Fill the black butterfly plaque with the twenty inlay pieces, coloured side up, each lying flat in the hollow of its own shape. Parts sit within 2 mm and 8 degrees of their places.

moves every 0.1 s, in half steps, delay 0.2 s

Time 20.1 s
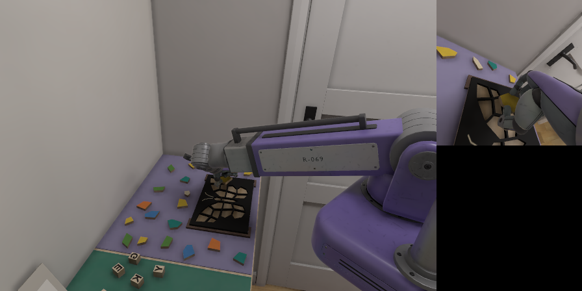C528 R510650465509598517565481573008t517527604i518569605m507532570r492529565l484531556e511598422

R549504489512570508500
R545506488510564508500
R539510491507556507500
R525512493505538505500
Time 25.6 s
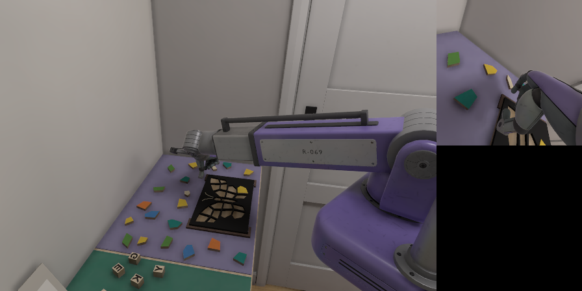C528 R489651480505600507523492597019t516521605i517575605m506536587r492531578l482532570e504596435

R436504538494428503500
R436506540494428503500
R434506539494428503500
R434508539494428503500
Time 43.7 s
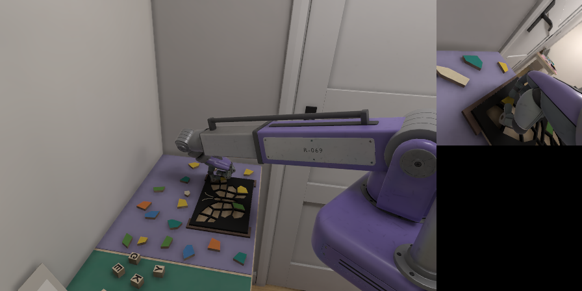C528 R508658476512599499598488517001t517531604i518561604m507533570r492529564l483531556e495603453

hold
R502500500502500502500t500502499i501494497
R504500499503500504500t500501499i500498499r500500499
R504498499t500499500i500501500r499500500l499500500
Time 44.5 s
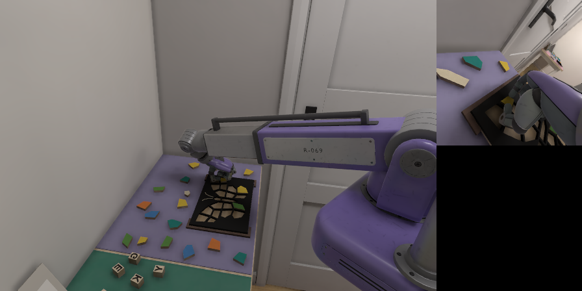C528 R508658475507600503598493517001t517531604i518562604m507533570r492529564l482530556e497603451

R492466534498492502500t500498500r500502509l500501507
R480472567497484505500m500502507r500502507l500501505
R469486595495478507500m500500507r500501504l500502508
R465508606497476507500m500501506r499501505
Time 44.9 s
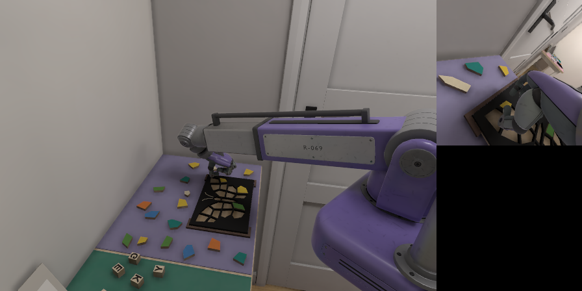C528 R507653479506600502598493520008t517527604i518567605m506534577r492529571l483530562e497598453

R469524597498476509500m500501505r499501503l500501502
R478534567499484506500m500501503r500501502l500501502
R490534536501490504500m500501503l500501502
R498526513
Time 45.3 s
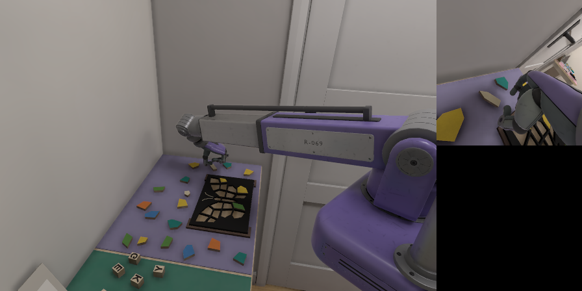C528 R500654498502600500594499535009t517527604i517568605m507535584r491531577l482532568e493598469

R503516504
R502506500l500500501
R502502500
Rl500500501
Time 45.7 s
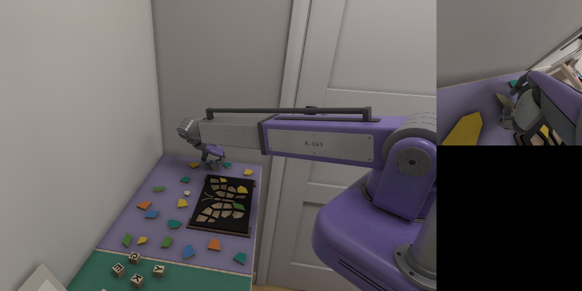C528 R498659502500600500592500539010t517527604i517568605m507536587r492531578l482532570e492602472

hold
hold
R500502500t500504500i500496499
R500506500t501505500i501495499
Ri501495499
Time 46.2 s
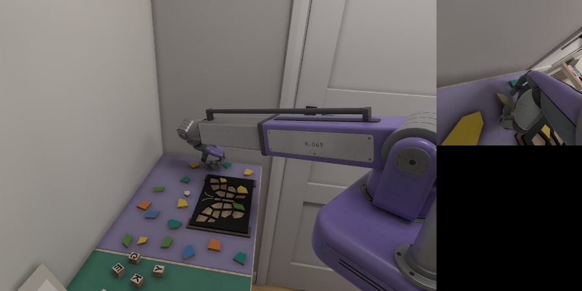C528 R498660502500600500592500539009t517528604i518567605m507536587r492531578l482532570e492603472

Rt500503500i500495500
Ri501496500
Rt500502500i501495499
Rt500502500
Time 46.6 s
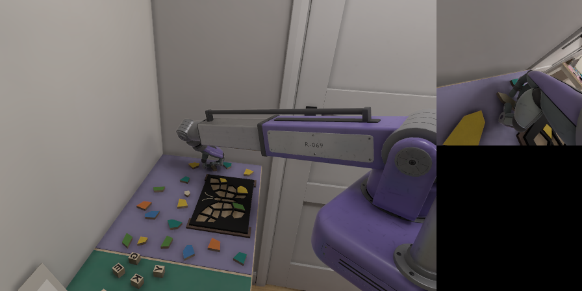C528 R498661502500600500592500539001t518532604i518562605m507536587r492531578l482532570e492604472

Rt500500499i500499499
R502498500t500502499i500498499m500500499r500500498l500500499
R502496500t500503498i500497499m500499496r500499496l501499497
R502488500m500498496l501499496
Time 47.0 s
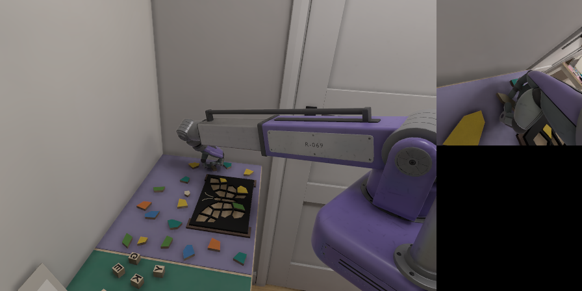C528 R498661502500600500592500539000t517533604i519559604m507536587r492531578l482532570e492604472

R502482500t500504498i501494497m500498496r500499496l502499496
R503480495500492500500t500505498i501493496m500498496r500499496l502500496
R504480489500478500500t500505497i501492495m500498496r500499496l501500496
R507480480500458502500m500499496r500499496l501499496
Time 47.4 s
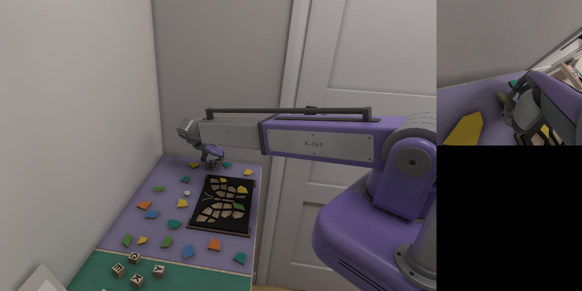C528 R498659502500600500592500539000t518534604i519559604m507534583r492530574l483531566e492602472

R509482472502442502500i501493496m500499496r500499496l501499496
R510484466502432500500m500499496r500499496l501500496
R510486464502428500500m500499496r500499496
R510488466502428502500m500499496r500499496
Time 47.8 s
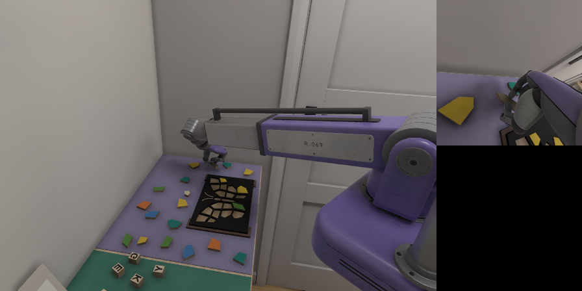C528 R499655498500600500575500566000t518534605i519559604m507533578r492529570l484530560e498599463

R510490466502428502500m500500496r500500496l500500498
R510492466502428502500
R510492466502428500500
R510492466502428500500m500501497r500501497
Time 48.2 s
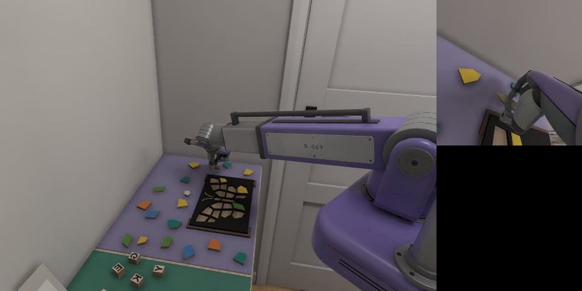C528 R501653491500600501534499594000t518534605i519559604m507532573r492528566l484531557e512596449

R510492466500428500500
R510494468500428502500
R509494470500428502500
R504494475502428500500
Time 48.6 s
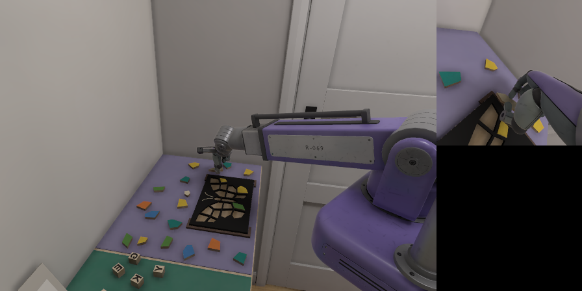C528 R502652484500600502484498599000t518534605i519559604m507533570r492529564l483531556e526595441

R500494478502428500500
R499496482500428500500
R500496480500428500500
R502496477500428500500
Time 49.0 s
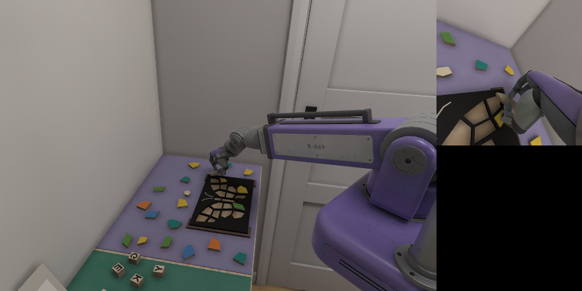C528 R503651479500600503438497579000t518534605i519559604m507533570r493529564l483531556e538594440

R507496470500428500500
R512496463500426500500
R514496457500426500500
R518498454500428500500
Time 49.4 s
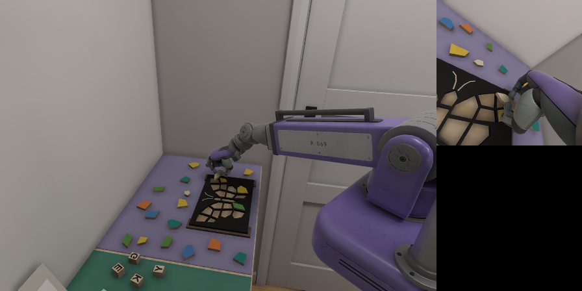C528 R504651474499600504408498539000t518534605i519559604m507533570r493529564l483531556e545593445

R518498452500428498500
R516498456500428498500
R513498459498426498500
R511500461497426496500
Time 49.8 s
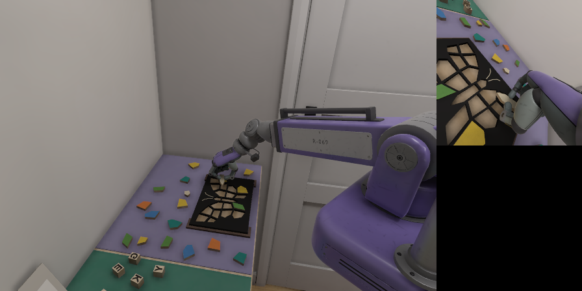C528 R507650465498600506401499490000t518534605i519559604m507533570r493529564l483531556e549593448

R510500464499426496500
R508500464499426496500
R508502466499426496500
R508502466501428496500
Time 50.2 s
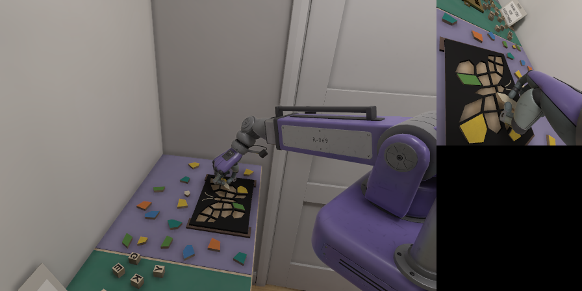C528 R509650457497600506418501443000t518534605i519559604m507533570r493529564l483531556e546592453

R510504466501428496500
R508506468501434496500
R507510474499442494500
R505510483499460496500t499506495
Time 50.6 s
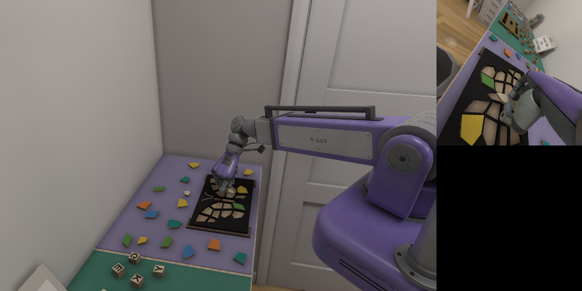C528 R511651450496600507456504411000t518534605i519559604m507533570r493529564l483531556e538593455

R502508491500480498500
R501504496500492498500
hold
R502500500
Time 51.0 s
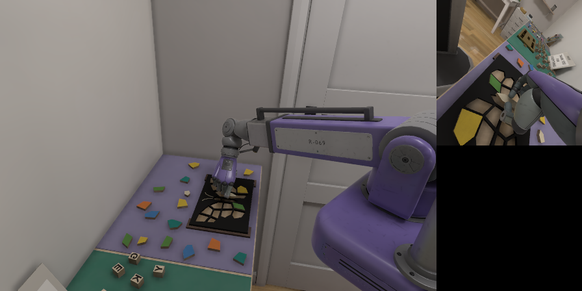C528 R511653447496600506478506403000t518535605i519559604m507533570r493529564l483531556e532594454

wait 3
R502500500
R502502500
hold
hold
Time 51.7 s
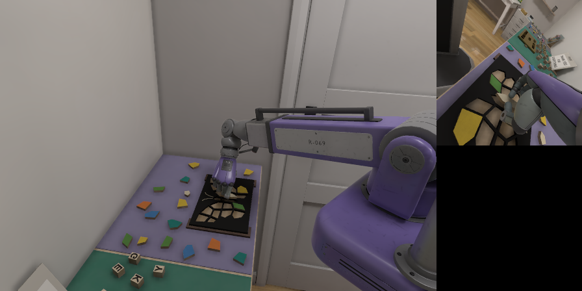C528 R511654447497600506479505402000t517535605i519559604m507533570r493529564l483531556e531595454

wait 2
R502504502498500502500
R504512501496498503500
R504514501
R502510502
